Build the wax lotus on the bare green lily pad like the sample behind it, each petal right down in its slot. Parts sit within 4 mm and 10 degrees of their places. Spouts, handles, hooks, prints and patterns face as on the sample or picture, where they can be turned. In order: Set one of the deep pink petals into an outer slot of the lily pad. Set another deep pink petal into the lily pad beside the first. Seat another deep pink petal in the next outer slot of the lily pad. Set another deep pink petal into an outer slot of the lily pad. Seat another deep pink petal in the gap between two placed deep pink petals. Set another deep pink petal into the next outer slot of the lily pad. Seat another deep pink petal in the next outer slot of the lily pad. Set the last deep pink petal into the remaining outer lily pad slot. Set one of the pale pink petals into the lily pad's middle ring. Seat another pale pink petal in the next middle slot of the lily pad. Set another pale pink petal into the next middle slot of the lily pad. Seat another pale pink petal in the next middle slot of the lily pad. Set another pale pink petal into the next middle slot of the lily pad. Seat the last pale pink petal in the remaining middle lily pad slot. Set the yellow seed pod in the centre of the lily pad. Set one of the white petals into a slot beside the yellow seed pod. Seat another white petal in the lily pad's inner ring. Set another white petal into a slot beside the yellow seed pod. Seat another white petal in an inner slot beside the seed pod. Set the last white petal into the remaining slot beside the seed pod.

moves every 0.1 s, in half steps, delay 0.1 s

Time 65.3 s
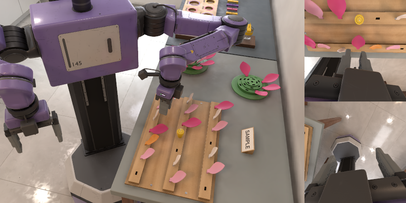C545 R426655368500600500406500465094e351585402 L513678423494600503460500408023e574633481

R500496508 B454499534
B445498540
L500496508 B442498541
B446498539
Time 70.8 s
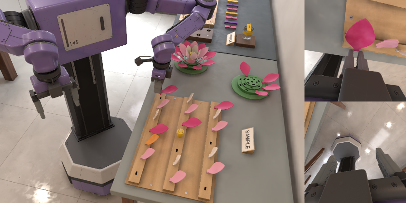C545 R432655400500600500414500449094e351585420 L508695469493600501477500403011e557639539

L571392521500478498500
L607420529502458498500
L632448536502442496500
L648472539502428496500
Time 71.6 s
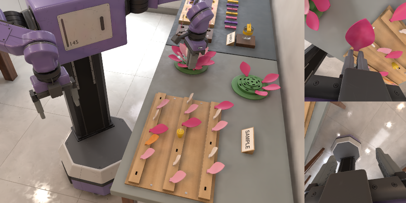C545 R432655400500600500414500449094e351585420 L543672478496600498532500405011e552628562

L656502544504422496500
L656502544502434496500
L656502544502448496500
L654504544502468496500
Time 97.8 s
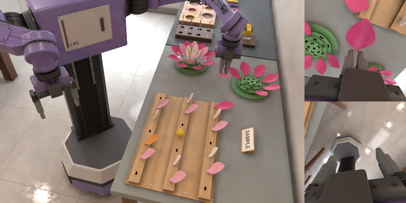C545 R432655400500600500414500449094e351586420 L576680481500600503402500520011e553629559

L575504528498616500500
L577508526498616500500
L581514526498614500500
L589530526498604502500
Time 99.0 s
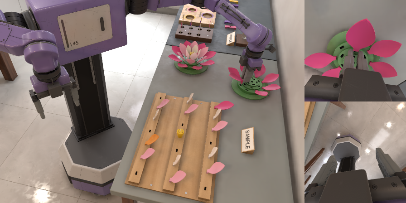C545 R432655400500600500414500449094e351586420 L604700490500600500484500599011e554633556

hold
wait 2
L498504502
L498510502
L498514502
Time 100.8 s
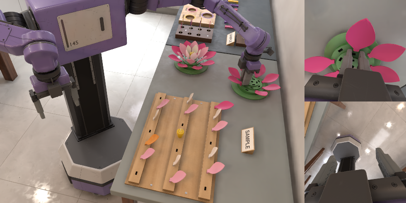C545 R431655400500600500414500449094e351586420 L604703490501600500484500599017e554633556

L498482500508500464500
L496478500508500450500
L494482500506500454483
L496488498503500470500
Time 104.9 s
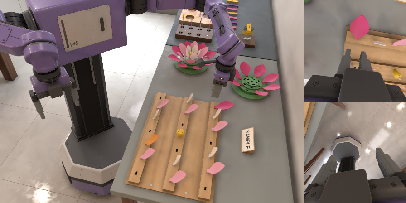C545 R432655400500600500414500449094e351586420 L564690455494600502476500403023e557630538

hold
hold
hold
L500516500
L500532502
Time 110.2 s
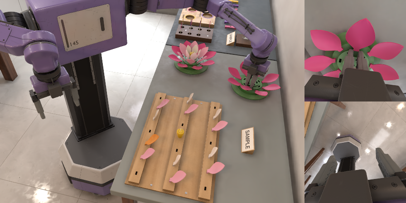C545 R432655400500600500414500449094e351586420 L608702484500600500419500559011e556634548

L500508500
hold
hold
hold
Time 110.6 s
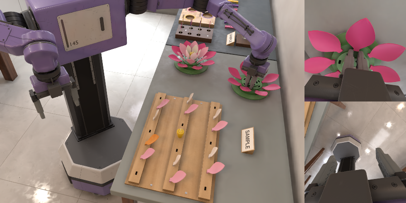C545 R431655400500600500414500449094e351586420 L608703484500600500419500559011e556634548

L502502500
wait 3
L502502500500500500510
L502502500500500500506
hold
hold
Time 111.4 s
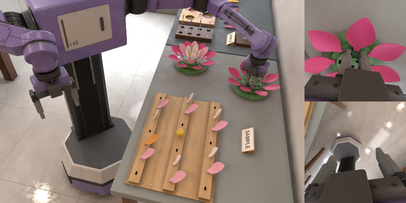C545 R431655400500600500414500449094e351586420 L608703484500600500419500559017e556634548

L500500500
L498496500508500494500
L498488500521500485500
L496482498533500476500
L496480496542500470483
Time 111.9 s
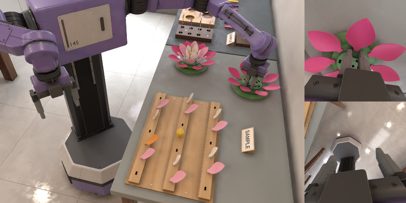C545 R432655400500600500414500449094e351586420 L608703484503600505419500559017e556634547

L496484496535500474500
hold
hold
hold
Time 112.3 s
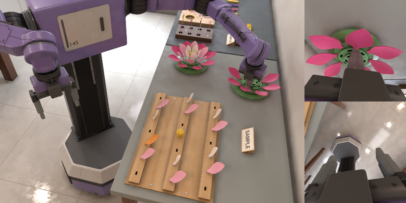C545 R431655400500600500414500449094e351586420 L607700483518595525419500559000e557634542

L502506502
L502516500
L502522502
L500526502
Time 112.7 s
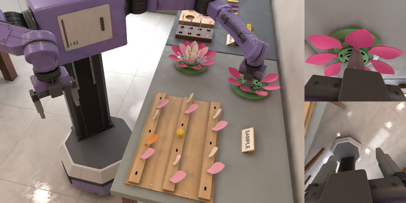C545 R432655400500600500414500449094e351586420 L608701483518595525419500559000e557634542

L500522504
L500522504
hold
hold
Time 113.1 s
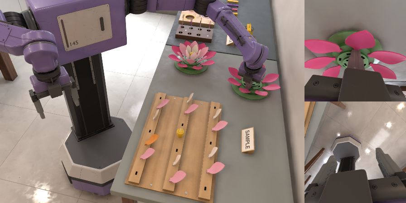C545 R431655400500600500414500449094e351586420 L608704484519595525419500559000e557635541

L500510502
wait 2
L500496502
L500478502
L500446500
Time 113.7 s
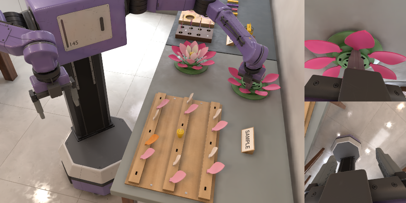C545 R431655400500600500414500449094e351586420 L608704484519595525419500559000e557635541

L492416498500496500500
L462406490498488502500
L425418480498476502523e498484510
L385444468496454504500
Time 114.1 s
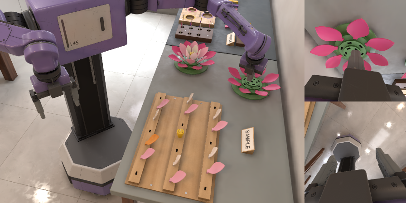C545 R432655400500600500414500449094e351586420 L604690483517595525417500556000e557631543

L360468461494430504500
L344486456490410504500
L336496454488402503500
L334500454488398503500e502496496
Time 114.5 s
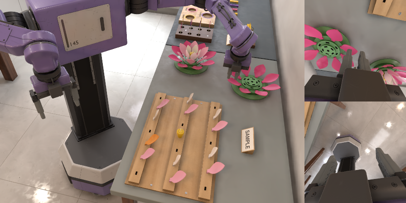C545 R432655400500600500414500449094e351586420 L581685476506597525402502518023e557629544

L334502454488396501500
L336502452488396499500
L336502450488396497500
L338502450488396495500
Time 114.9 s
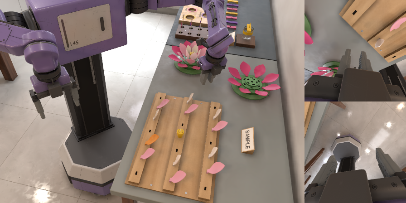C545 R432655400500600500414500449094e351586420 L553685468494598516409502458023e557628543

L338502450488396493500e504488466
L340502452490400494500e503490446
L344504454492408494500e500484426
L358510457494430496500e496486414
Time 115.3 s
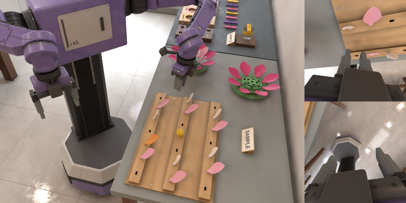C545 R432655400500600500414500449094e351586420 L525685460492600506450501413023e557625537

L378520464496452496500e492490412
L413528476498474500500
L447530485
L476522493
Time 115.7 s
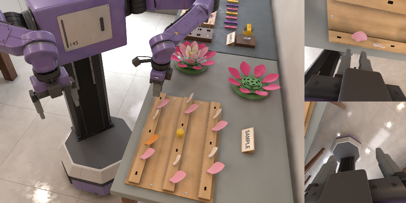C545 R431655400500600500414500449094e351586420 L506688454494600502476501403023e556623523

hold
L498504500
hold
hold
hold
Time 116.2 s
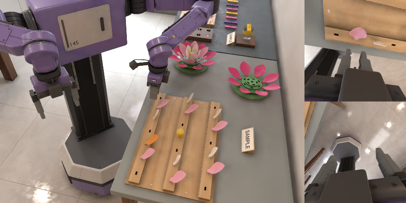C545 R432655400500600500414500449094e351586420 L504691454493600502476500403023e556624520

L500516500
L500534500
L500554500
L500564500e500532492
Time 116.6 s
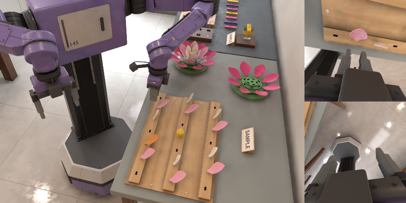C545 R432655400500600500414500449094e351586420 L504694454493600502476500403023e556625520

L502564500e498532494
L500558502e498528494
L500540500e498522496
L500526500
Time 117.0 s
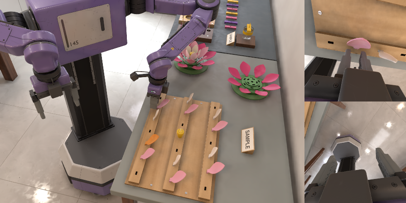C545 R432655400500600500414500449094e351586420 L504705454493600502476500403023e556630519

hold
hold
hold
L498500500500500500484
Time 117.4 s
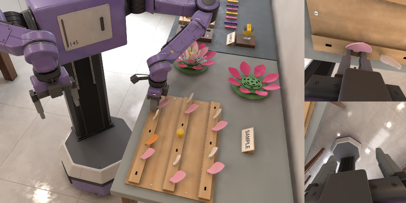C545 R432655400500600500414500449094e351586420 L504707454493600502476500403023e556632519

hold
L502500500500500498500
L502500500
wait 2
L502490500500500500504
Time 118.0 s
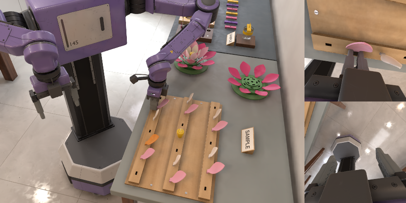C545 R431655400500600500414500449094e351586420 L504707454494600502476500403011e556632518

L502476500
L502452500
L500432500
L500410500e500460508
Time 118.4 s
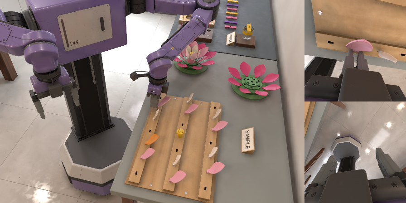C545 R432655400500600500414500449094e351586420 L504702454494600501477500403011e556630519

L504398502e501458516
L529406511500496500500e502466536
L559424525500488500500e507476566
L596452541500474500500e505490594
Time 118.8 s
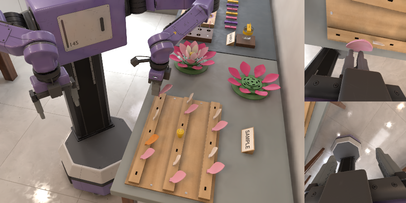C545 R431655400500600500414500449094e351586420 L506686454494600501478500403011e556623522

L626472550500460498500e502504614
L644490555502446498500e496514618
L649498557502436496500e489520608
L649502557502430496500e485524597
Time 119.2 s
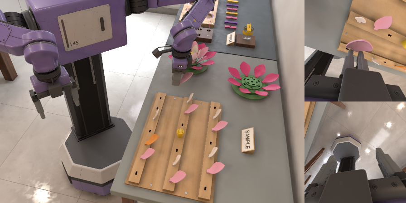C545 R432655400500600500414500449094e351586420 L528681463494600499502499400011e557623541

L649502557502428496500
L649500559502428496500
L651502559502428496500
L651502559502428496500
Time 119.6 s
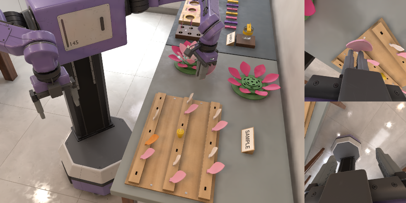C545 R432655400500600500414500449094e351586420 L553681472496600498543500410011e554626556

L651502559504428496500
L651502561504428496500
L651502559504428496500
L651504561502430496500
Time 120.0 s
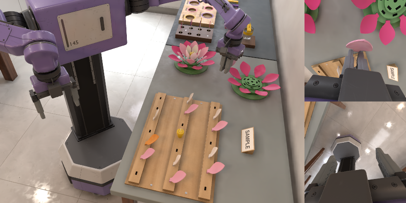C545 R432655400500600500414500449094e351586420 L579681482498600498577501436011e552628562

L649510559502432496500
L641526557502444496500
L628546550504458496500
L594570539502476498500
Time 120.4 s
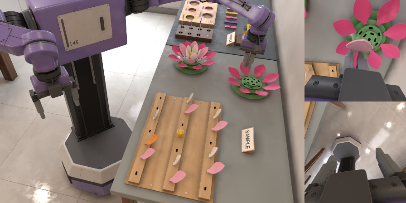C545 R432655400500600500414500449094e351586420 L604683492499600499595501469011e553627560

L557584523502488498500
L526578509
L510558504
L502532502
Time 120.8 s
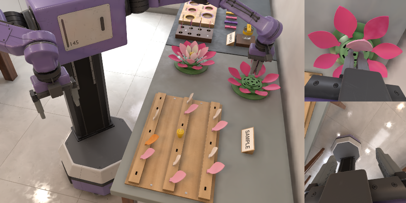C545 R432655400500600500414500449094e351586420 L614696496499600500597501477011e555628554

L500514502500500498500
hold
hold
hold
L500506498
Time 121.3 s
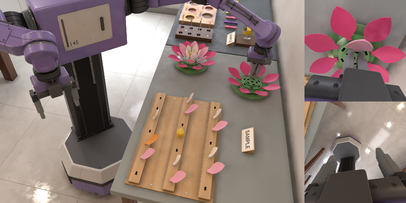C545 R432655400500600500414500449094e351586420 L614699496500600500597500477011e555628554

L500512498
L500516498
L500516500
L498516500
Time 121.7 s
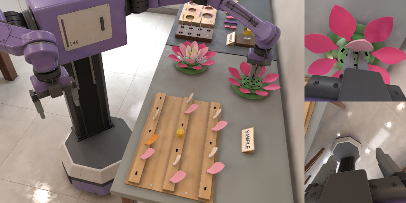C545 R432655400500600500414500449094e351586420 L615701496500600500597500477011e555628553

L498516500
L500512500
L500508500
hold
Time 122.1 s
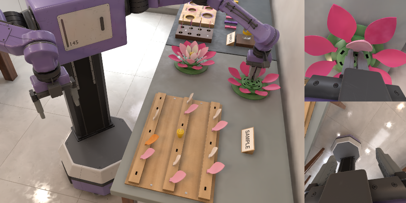C545 R431655400500600500414500449094e351586420 L614703496500600500597500477011e555629553

hold
hold
L500500500
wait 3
L500500500500500500510
L500500500500500500506
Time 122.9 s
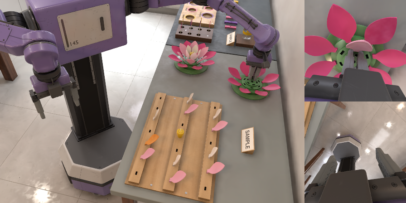C545 R432655400500600500414500449094e351586420 L614703496500600500597500477012e555629553

hold
hold
L500498500496500500500
L500488500486500503500
L500482500474500507500
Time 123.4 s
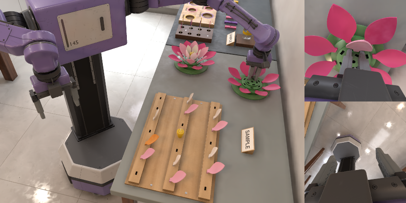C545 R432655400500600500414500449094e351586420 L614703496500600500597500477017e555629553

L500480500464500508500
L500484502464500508500
L500490500474500505500
hold
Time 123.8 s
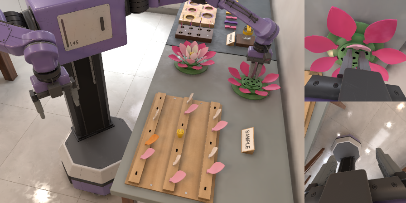C545 R432655400500600500414500449094e351586420 L614700496496598482597500477017e553629559

hold
L500500500500500500483
hold
hold
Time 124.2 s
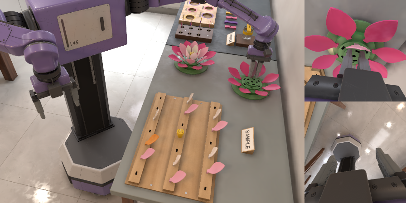C545 R432655400500600500414500449094e351586420 L614700496495597476597499476016e553630560

hold
L500502500
L500508500
L500514500
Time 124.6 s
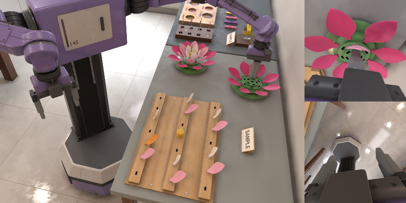C545 R432655400500600500414500449094e351586420 L615700496495597477597499476000e553630560

L500518502
L500518502
L500520502
L500518502
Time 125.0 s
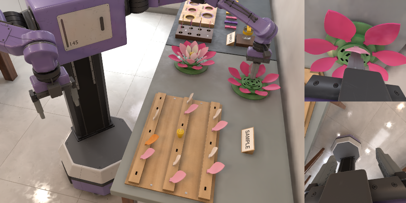C545 R431655400500600500414500449094e351585420 L614702496495597476597499476000e553630560

hold
hold
hold
L500498502
L500480504
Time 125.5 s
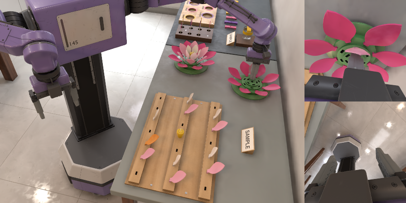C545 R431655400500600500414500449094e351586420 L615703496495597476597499476000e553630560

L500444502500500502500
L498412500
L488402493
L473414485502506500523
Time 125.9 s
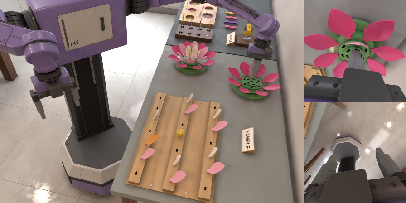C545 R432655400500600500414500449094e351586420 L615695497495597476597500477000e552629561

L440440463502518500500
L409464444504536500500
L379482428506556498500
L364492419508574496500
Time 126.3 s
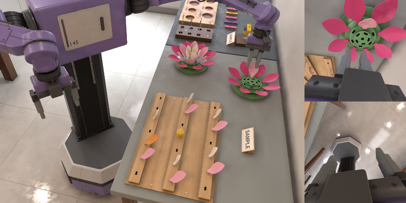C545 R432655400500600500414500449094e351586420 L606683492493597478595499468023e551629564

L358498417508586494500
L358502415508590494500
L360502417508590494500
L360502417506590492500e521484437
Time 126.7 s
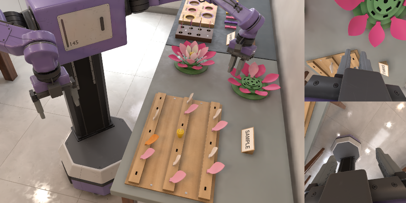C545 R432655400500600500414500449094e351585420 L582682478488598487570499428023e553627560

L360500417504590492500e519484429
L360502417502590492500e518486417
L362504415502588492500e515482403
L366510417500582492500e511488398
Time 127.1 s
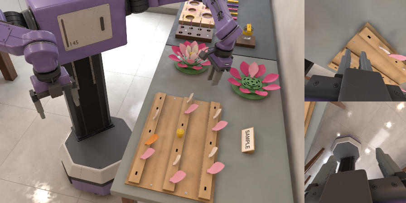C545 R432655400500600500414500449094e351585420 L558682463489599497523500403023e556624548

L380522424500564494500
L397534437498544496500
L432540457498524498500
L463538476
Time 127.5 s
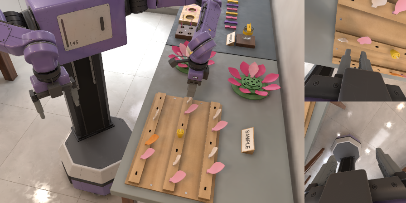C545 R431655400500600500414500449094e351585420 L537685450494600502481501402023e557622531

L486526491
hold
hold
hold
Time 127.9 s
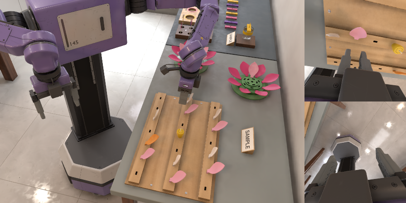C545 R432655400500600500414500449094e351585420 L532690447494600502476500403023e557623526

L500516500
L502534500
L502556500e500526492
L502566500
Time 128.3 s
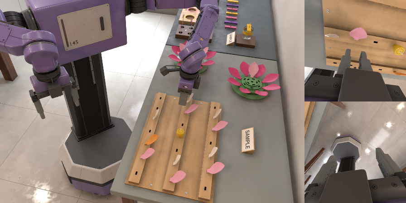C545 R431655400500600500414500449094e351585420 L532693447494600501477500403023e557624526

L500566500
L500558500
L500540500
L500526500
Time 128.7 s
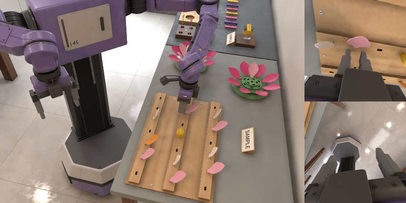C545 R432655400500600500414500449094e351586420 L532704447494600502477500403023e557628524

L500512500
hold
hold
L500500500500500500484
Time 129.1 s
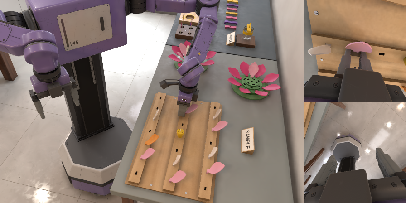C545 R432655400500600500414500449094e351586420 L532707447494600501477500403023e557629524

hold
hold
hold
hold
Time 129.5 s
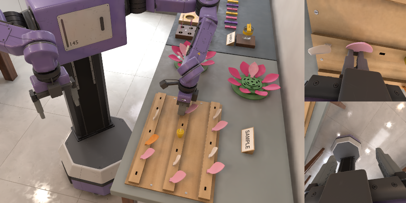C545 R431655400500600500414500449094e351586420 L532707447494600501477500403011e557629524

hold
L502488500500500500504
L502474500
L502448500e502488510
L502424500
